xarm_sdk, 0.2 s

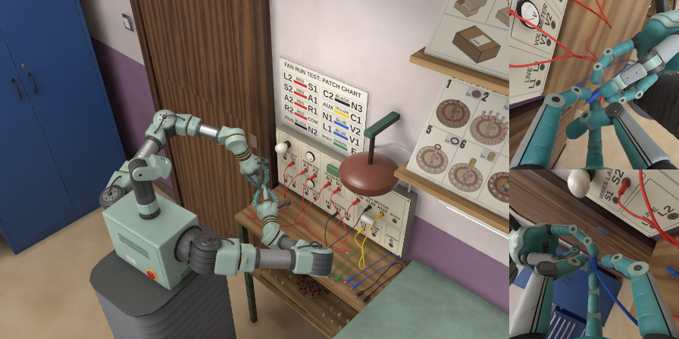R 534 -54 197, 69 71 13, 9 10 -99, 27, tips 0 -22 147, 18 10 147, -18 10 147. L 549 -32 208, 16 -35 -92, -79 -61 9, 19, tips 0 -28 101, 12 -6 146, -10 -4 144. Base. Camera -632 -1048 1551, 58 52 -63, 62 -78 -7
right.set_servo_cartesian([533.6, -54.2, 196.6, -82.4, 0.1, -43.9])
right.set_gripper_position(161)
right.move_thumb(0.0, -22.3, 146.9)
right.move_index(18.5, 10.4, 146.9)
right.move_middle(-18.1, 10.3, 146.9)
left.set_servo_cartesian([549.2, -32.3, 208.1, 174.1, -22.0, -50.2])
left.set_gripper_position(114)
left.move_thumb(0.0, -27.7, 100.8)
left.move_index(12.4, -6.0, 145.9)
left.move_middle(-10.4, -3.7, 143.7)
base.move(0.0, 0.0, 0.0)

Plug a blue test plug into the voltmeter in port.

right.set_servo_cartesian([541.9, -49.9, 198.5, -82.9, -0.3, -40.9])
right.set_gripper_position(100)
right.move_thumb(0.0, -16.8, 146.8)
right.move_index(13.5, 7.4, 146.9)
right.move_middle(-13.1, 7.3, 146.9)
left.set_servo_cartesian([549.4, -32.0, 208.1, 174.1, -22.0, -50.2])
left.set_gripper_position(23)
left.move_thumb(0.0, -27.6, 100.9)
left.move_index(4.7, -4.7, 142.6)
left.move_middle(-2.6, -3.3, 140.3)
